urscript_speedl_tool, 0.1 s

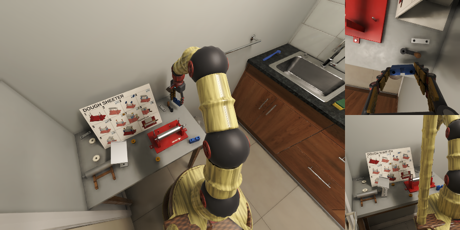R 36 779 665, 0 100 1, -71 -1 70, 71. Base. Camera 1732, 0 83 56, 100 0 0

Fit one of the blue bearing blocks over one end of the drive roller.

speedl(in_tool([0.099, -0.118, -0.182, 0.00, 0.01, 0.20]), a=5)
rq_move(136)
set_base([0.000, 0.000, 0.00])
